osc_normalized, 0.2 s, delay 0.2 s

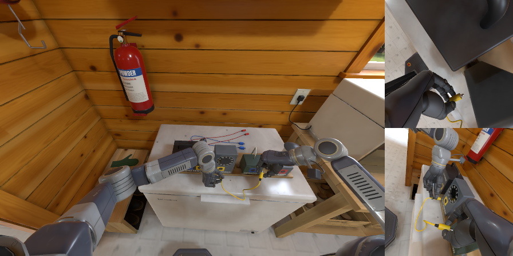R 406 -299 166, -11 14 -98, 59 81 5, 2, tips 14 35 124, 16 59 125, 7 45 62, -10 43 56, -22 42 51. L 433 -136 75, 1 -79 -61, 4 -61 79, 6, tips 15 -35 124, 25 -57 126, 5 -56 124, -10 -43 55, -22 -42 51. Base. Head 0 42. Camera 117 -3 688, 74 0 -67, 0 -100 0

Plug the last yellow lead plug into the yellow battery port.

[0.000, 0.000, 0.000, 0.000, 0.000, 0.000, 1.00, 0.000, 0.000, 0.000, 0.000, 0.000, 0.000, 0.000, 0.000, 0.000, 0.000, 0.000, 0.000, 0.000, 0.000, 0.000, 0.000, 0.000, 0.000, 0.000, 0.000, 0.000, 1.00, 0.000, 0.000, 0.000, 0.000, 0.000, 0.000, 0.000, 0.000, 0.000, 0.000, 0.000, 0.000, 0.000, 0.000, 0.000, 0.000, 0.000, 0.000, 0.000, 0.000]
